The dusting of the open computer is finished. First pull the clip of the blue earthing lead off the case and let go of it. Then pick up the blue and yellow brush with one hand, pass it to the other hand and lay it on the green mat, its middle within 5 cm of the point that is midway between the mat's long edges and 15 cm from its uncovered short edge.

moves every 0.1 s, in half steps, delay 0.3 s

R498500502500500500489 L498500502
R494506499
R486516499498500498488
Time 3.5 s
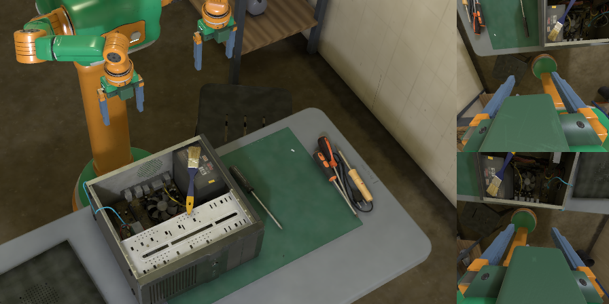C554 R451833521500600501413500450080e402784531 L507823559500600500414500449080e511774608

R474532494494500497500
R461550486492500495489
R447566483492500495500
R440576480490500495488
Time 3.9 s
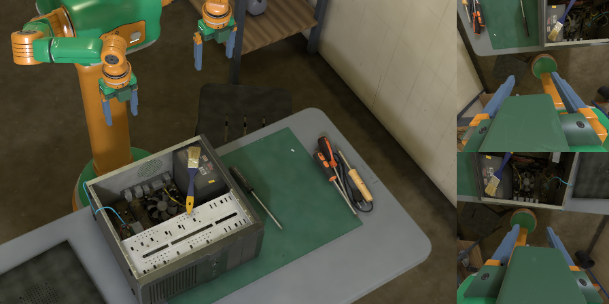C554 R449836521501600499413501450057e400785530 L507823559499600500414499449080e511775608

R436582480490500495500
R436584480491500493496
R440584480490500495500e435548508
R444582481488502495500e442544515
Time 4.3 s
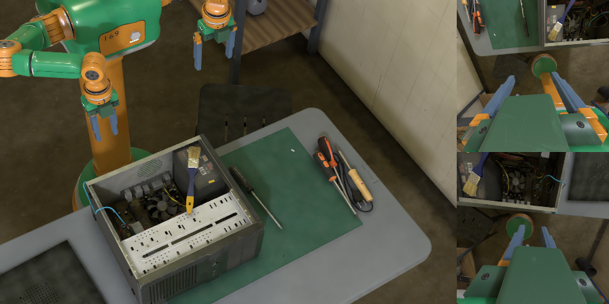C554 R438851516505600492413500450034e387791527 L507823558499600500414499449080e511775608

R454580482490502495500
R467578483492500497500
R481570484
R493560489
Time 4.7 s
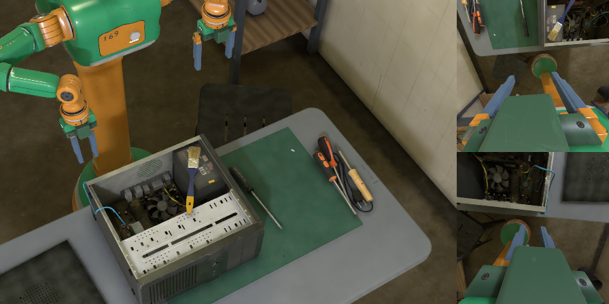C554 R425870511510598485413501451030e371802529 L507823558499600500414499449080e511775608

R501544492498500500500e511522491
R502528496e505520494
R500516498
hold
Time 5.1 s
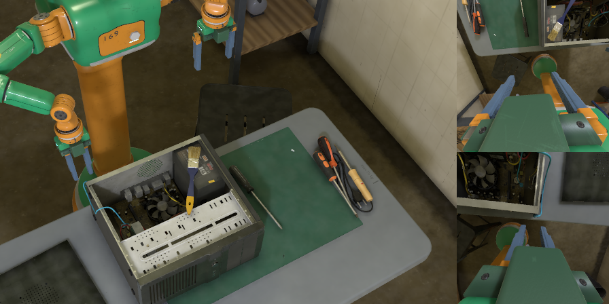C554 R422885507510598482413500451030e368809530 L507823558500600500414500449080e511775608

hold
hold
hold
hold
R500498504
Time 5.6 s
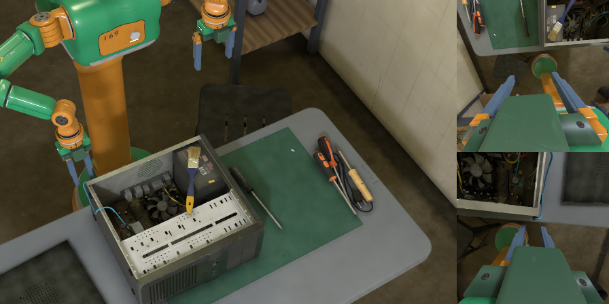C554 R422888507510598482413500451030e369812529 L507823558500600500414500449080e511774608

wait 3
R502500500
R504500496
R505500492
R503500492
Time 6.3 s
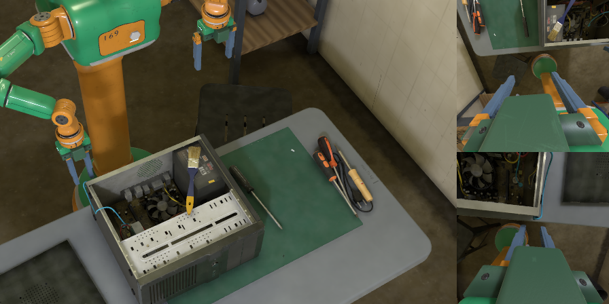C554 R422888507510598482413500451030e369812529 L507823558500600500414500449080e511774608

R503500492500502500500
R505500492
R505498492
R503498492
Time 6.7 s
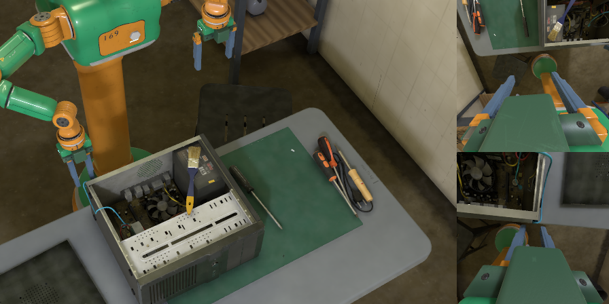C554 R423888505510598482413500451030e370812528 L507823558500600500414500449080e511774608

R503500492
R505500494
R505500494
R505500494
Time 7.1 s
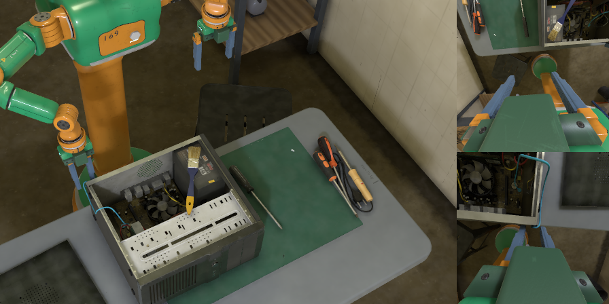C554 R424888503510598482412500452030e371812527 L507823558500600500414500449080e511774608

R502498496
R500500502
hold
R500500502
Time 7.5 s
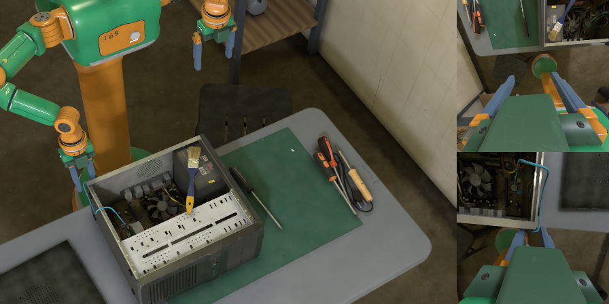C554 R424888501510598482412500452030e373812527 L507823559500600500414500449080e511774608

hold
hold
hold
R500500502500500500470
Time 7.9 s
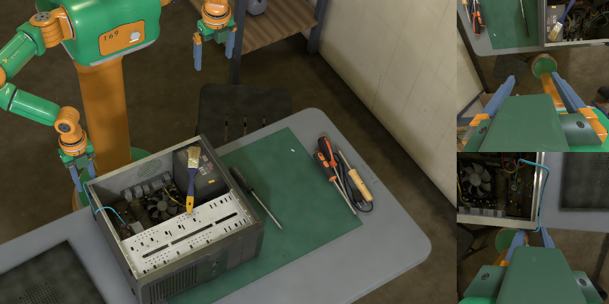C554 R424888501510598482412500452030e372812527 L507823558500600500414500449080e511774608

hold
hold
hold
hold
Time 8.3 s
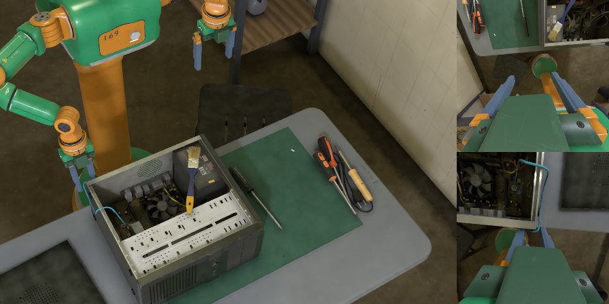C554 R424888501510598482412500452011e372812527 L507823558500600500414500449080e511774608

hold
R500496502
R500492502
R500486502
R498482502
R492484499
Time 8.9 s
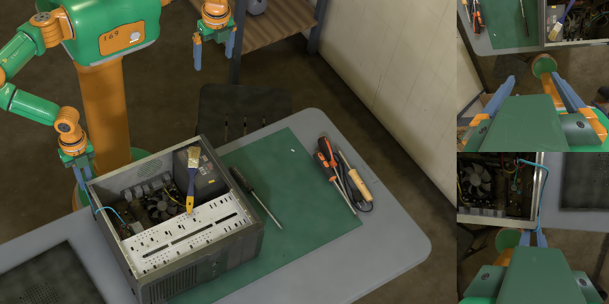C554 R424888501510598482412500452010e372812527 L507823558500600500414500449080e511774608

R484488495
R471494487500500502500
R462504480
R461522470
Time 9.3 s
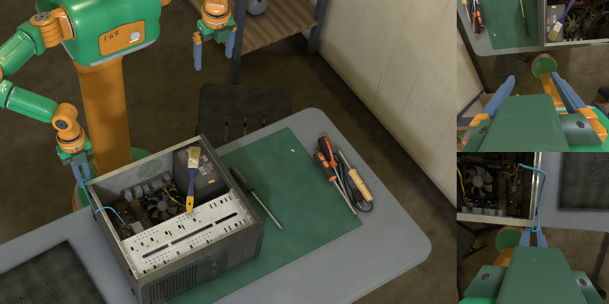C554 R423884501511598482412501452010e370811528 L507823558500600500414500449080e511774608

R467540465
R479556462
R492566461
R501566464
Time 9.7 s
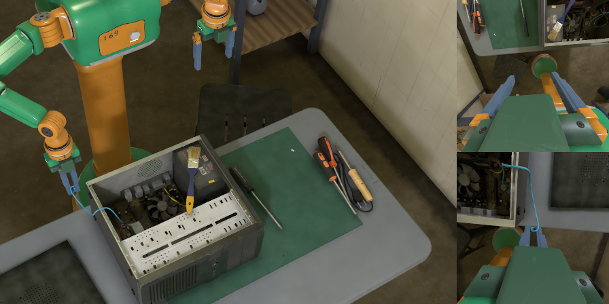C554 R415887496510598483412501452010e367812530 L507823559500600500414500449080e511774608

R505558470
R504542480
R501526488
R500512496
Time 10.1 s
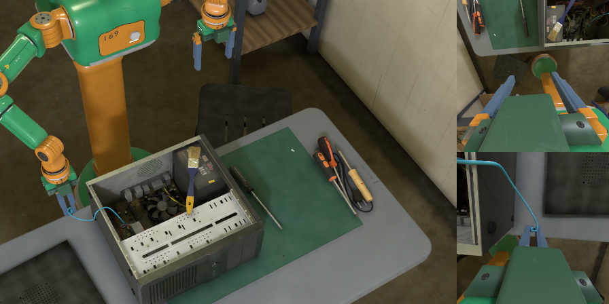C554 R414902486510598483412500452010e374818526 L507823558500600500414500449080e511774608

R502502500498500500524
hold
hold
hold
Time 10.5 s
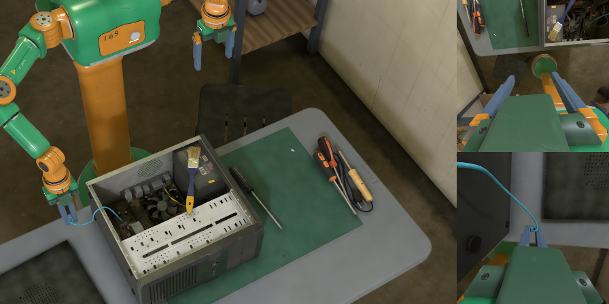C554 R414906485510598482412500452011e376820525 L507823558500600500414500449080e511774608

hold
hold
R499488508
R497474512
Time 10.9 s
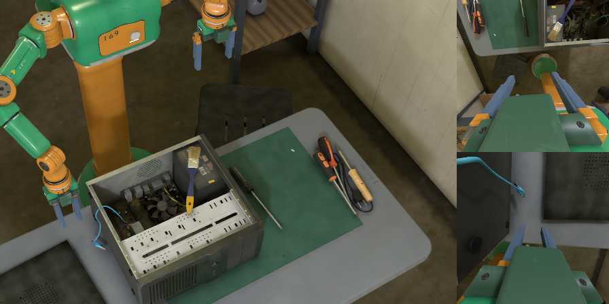C554 R414906484510598482412500452034e377820525 L507823558500600500414500449080e511774608

R497454516
R496434518
R500416518e474468516
R504404516e483464512
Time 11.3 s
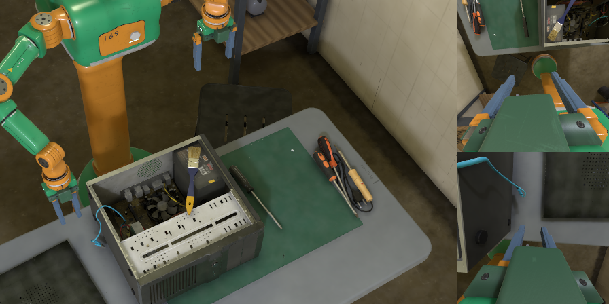C554 R414902486510598482412500452034e375819526 L507823558500600500414500449080e511774608

R515406513500502500500
R529414509500506498500
R547432508503510494500
R567452510503514490503
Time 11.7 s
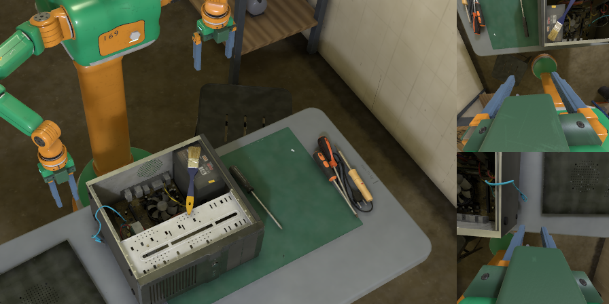C554 R414884489510598481412500452034e369812529 L507823558500600500414500449080e511774608

R587474512501520488500
R599490513501524484500
R607496514502526482500
R609498514502528482500
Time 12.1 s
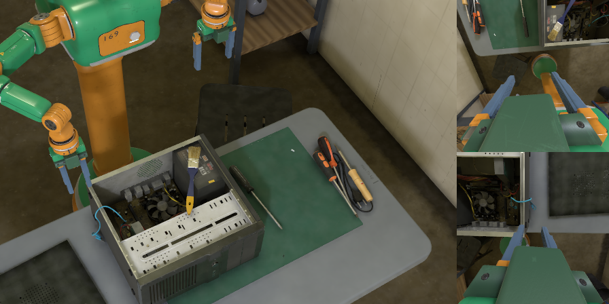C554 R426870491514597481408505460037e372807528 L507823558500600500414500449080e511775608

R609498514502528480500
R607498512502526480500e577496491
R607498512502526480500
R607500512500526480500
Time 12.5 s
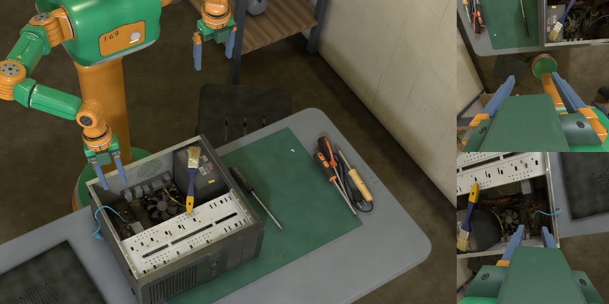C554 R449870493520596478403515479037e387805523 L507823558500600500414500449080e510775608

R603504512500524482500
R597508511499520486500
R585514510499514490500
R568516508501508492500
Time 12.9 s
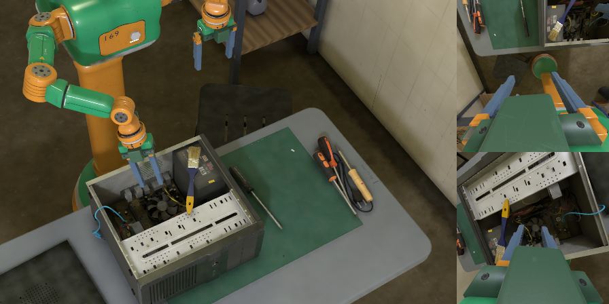C554 R472870494527593474404528499037e404805522 L507823558500600500414500449080e511774608

R546514506
R526510504498500496500
R510506503
hold
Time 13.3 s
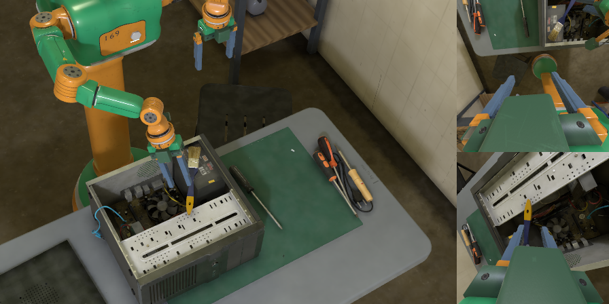C554 R489873496530591472406533508037e421809525 L507823559500600500414500449080e511774608

R498500502
hold
hold
R502510504
R507520509500498500500
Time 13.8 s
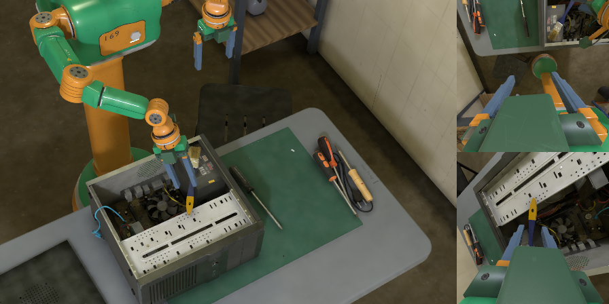C554 R491874496531591471406534507037e424811527 L507823559500600500414500449080e511774608

R511528507
R512534503500498500500
R508530499
R504520496
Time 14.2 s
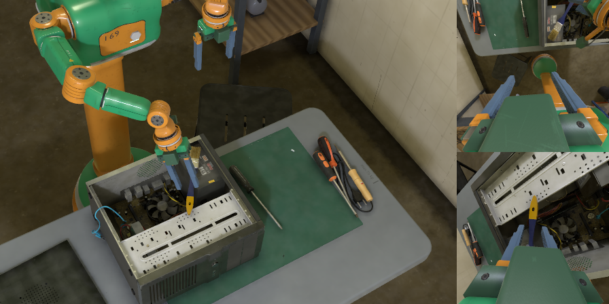C554 R493877497531591472406534507037e425812527 L507823559500600500414500449080e511774608

R500508500
hold
hold
hold
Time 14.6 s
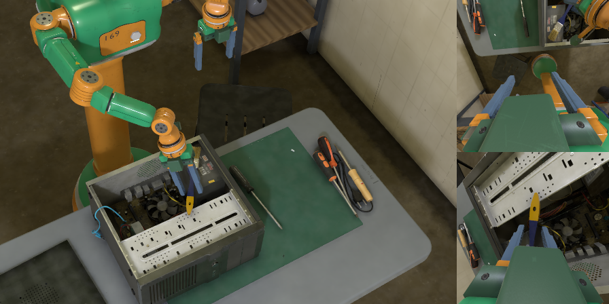C554 R495883496531591472406534506037e429817529 L507823559500600500414500449080e511774608

R498500502500500500463
hold
hold
hold
hold
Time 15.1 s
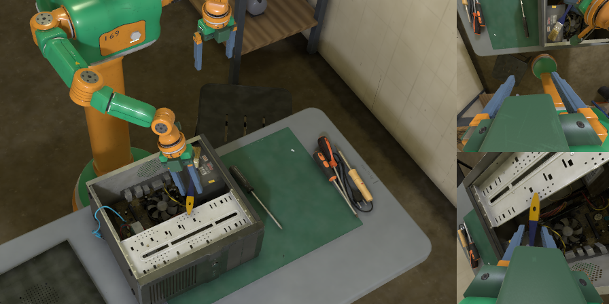C554 R495883496531591472406534506017e429817530 L507823559500600500414499449080e511774608

hold
hold
hold
R494500501
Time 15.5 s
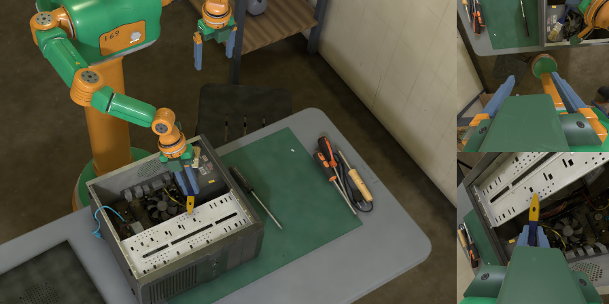C554 R495883496531591472406534506016e429817530 L507823559500600500414499449080e511774608

hold
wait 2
R496494502 L496508496494504497493
R496486502 L497518490484510497486e523516514
R498472502 L498530484472516495500
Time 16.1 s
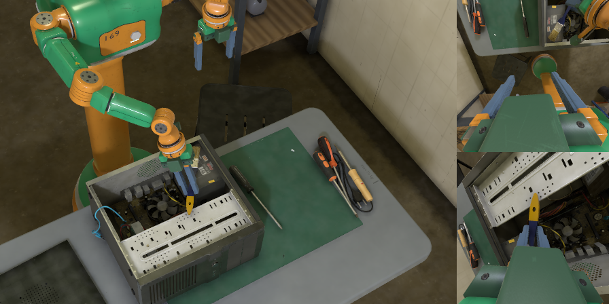C554 R495883496531591472406534506016e429817529 L507823559500600500414499449080e511774608

R501460506498502500500 L498540476463524492494
R507450513492504499500 L499552468453530490500
R512444517488504499500 L497556464445534489493e551564553
R514446521488506501500 L496558461441536486500
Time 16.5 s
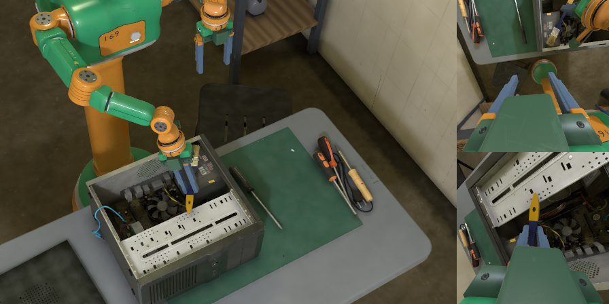C554 R495879496531591472406534506016e428814529 L507828555502599485410495457060e517779615

R516454522488506501500 L494556459443536487497
R514466517488506501500 L490554459445536489500
R509478511492504501500 L488552459449534489500e525588536
R502490504496502500500 L488548459459526492500e515570511
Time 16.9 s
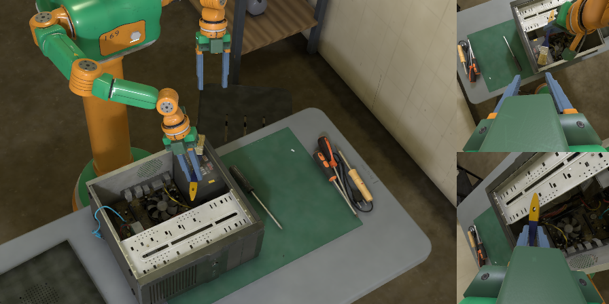C554 R497868499529589464406534507016e430808531 L507839548502587451402492481053e525789624

L490546459471518493500e511548491
L492540459482512494500e507524469
L491532463
L495524471498500500500
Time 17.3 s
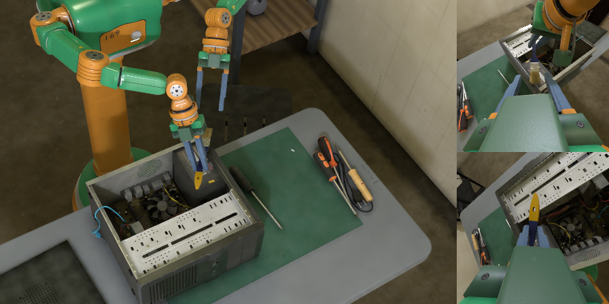C554 R500863502527586458406534508016e433805534 L505850539492564423400497507050e530806631

R496498504 L498516482
hold
L498502500
hold
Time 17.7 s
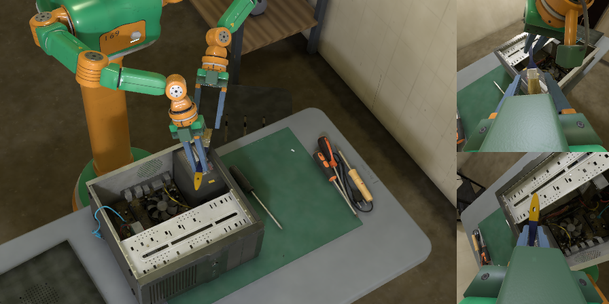C554 R500863502528586458406534508016e433805534 L503858531489557419401500514050e531810624

hold
L499506494500500498500
L497512488500498496500
L494520481500496496500
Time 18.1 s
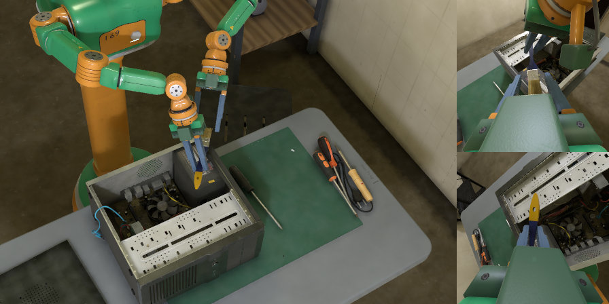C554 R500863502528586458406534508016e433805534 L503859530489557419401500513050e531810622

L492524479498496496500
L492520477
L494516479
L496512484
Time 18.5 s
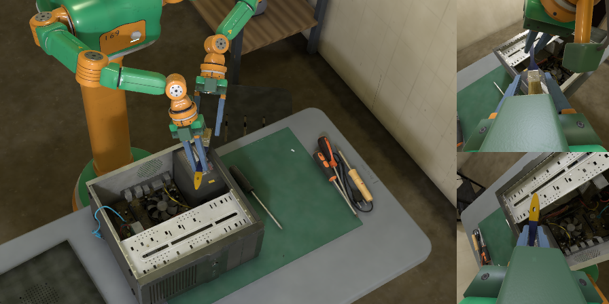C554 R500863502528586458406534508016e433805534 L503861528491558419401502512050e531811619

L497508490
L496504496
hold
hold
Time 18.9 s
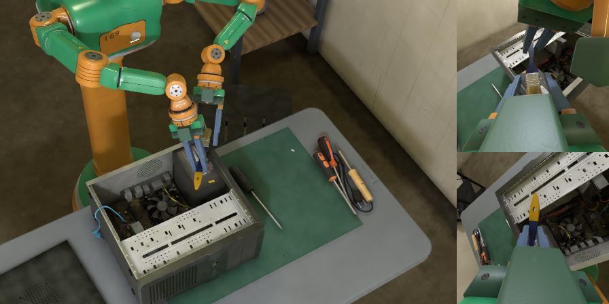C554 R500863502528586458406534508016e433805534 L502865523493557418401503511050e531814613

L498498502500498500460
L498498502500498500460
L498500500500500500460
L498500500500500500490
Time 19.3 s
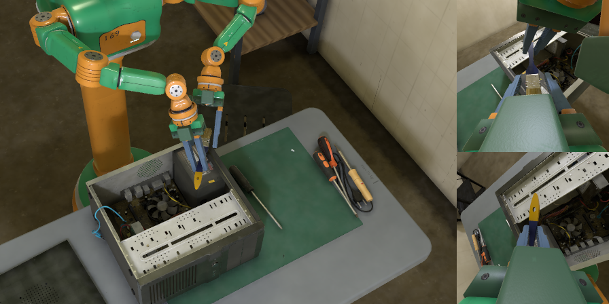C554 R500863502528586458406534508016e433805534 L502866522493557418401503511042e531814612

L498500502500500500490
L496500502500500500490
hold
hold
hold
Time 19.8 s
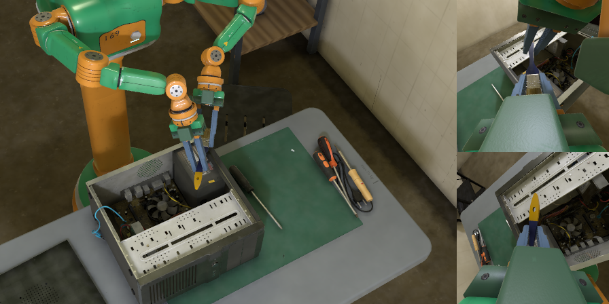C554 R500863502527586457406534508016e433805534 L502866522493557418401503510029e531814612

hold
hold
hold
L496500502
L494500501
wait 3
R498500502500500500527
hold
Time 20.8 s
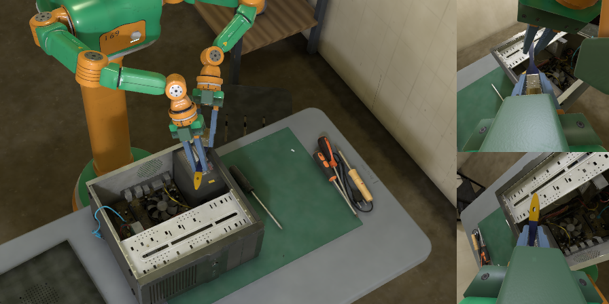C554 R500863502528586458406534508016e433805534 L502866522493557418401503510029e531815612

hold
L498498502
R496496504
R491488507
R487476513500500498512 L504500502500498498500
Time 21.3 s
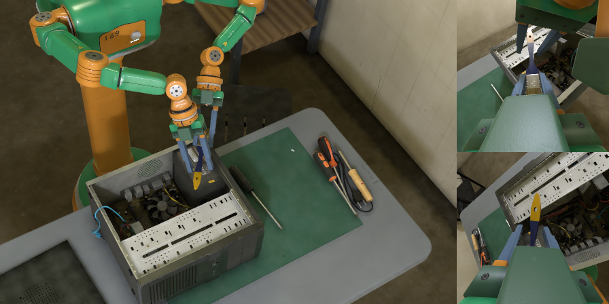C554 R500863502527586458406534507043e433805534 L502866522493557418401503511029e531815612

R480466516 L515502507502496498500
R468462519500500500537 L535504513502492500500
R452464520 L556506519504486502500
R442472517e451464485 L576510525506482501500
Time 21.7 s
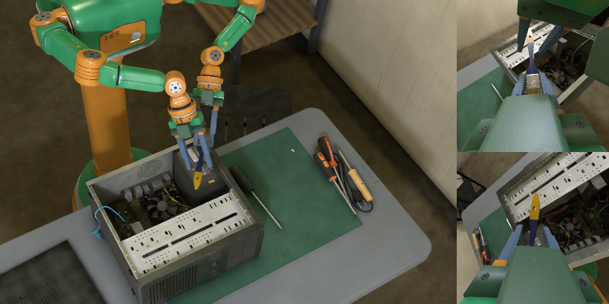C554 R499860504528586458406534507053e430801533 L503866523494558418401503510029e531814613

R437484512 L592512531506478501500
R443494507 L598514531506476501500
R458500502 L600518529508476501500e498492520
R474502502 L594530527508476501500e499494506
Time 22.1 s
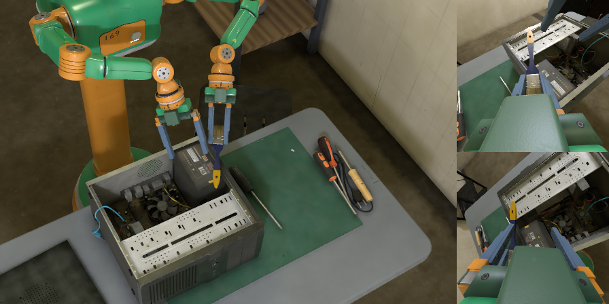C554 R489853507529586457406535507080e420793530 L517868527501560420400502500029e532814621

R486502501502502502500 L585544520508474501500
L573562513508474503500
R498500500502500500500 L562578506506474503500
L550588501506476501500
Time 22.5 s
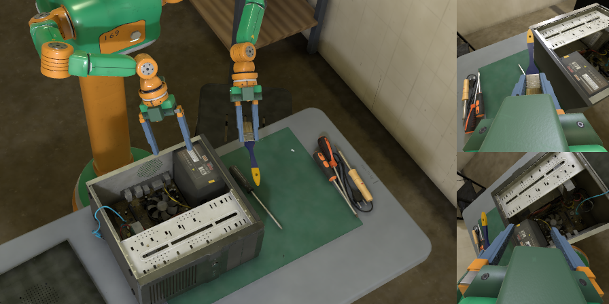C554 R482852508529586457406535507080e415792528 L535872532512563424401500485029e531813624

R496500502 L542590500506478501500
L532588497506482501500
R496500502 L520584496504488500500
L508574497502492500500
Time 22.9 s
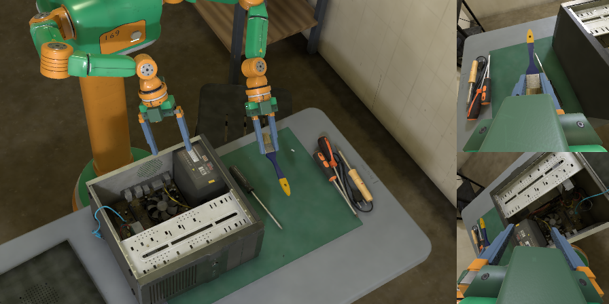C554 R482852508528586458406534508080e414792528 L550888534524567430406500467029e531820618

L500564496
L496548496500498500500
L494532497
L494518499
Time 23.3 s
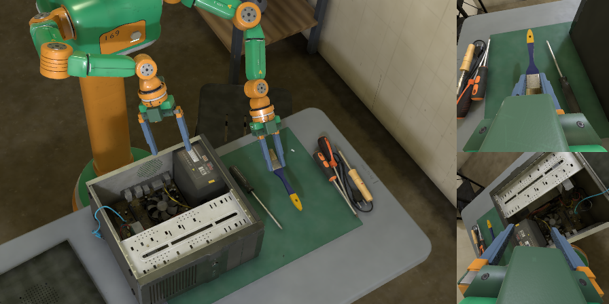C554 R482852508528586458406534508080e414792528 L556908533530570435409501458029e527835609

L494508501
hold
hold
hold
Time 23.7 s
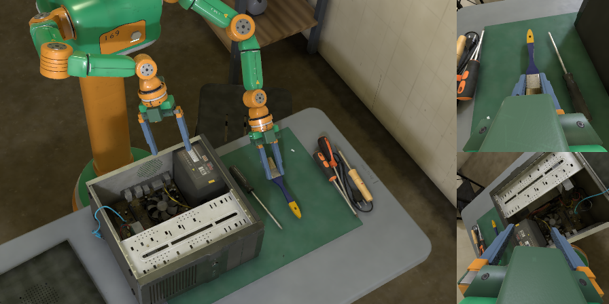C554 R482852508528586458406534508080e414792528 L556914532531570435409501458029e524839607

hold
hold
L496496502
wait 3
L498502502
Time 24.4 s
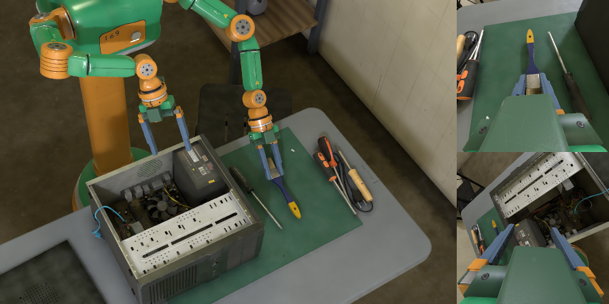C554 R482852508528586458406534508080e414792528 L556914532531570435409501458029e524839607

L496506502
L496508502
L496510502
L496510502
L498510504
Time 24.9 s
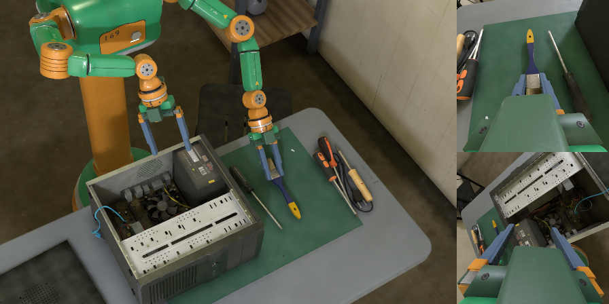C554 R482852508528586458406534508080e414792528 L556915532531570435409501458029e524839607

L498510502
L496510502
L496510502
L496510502
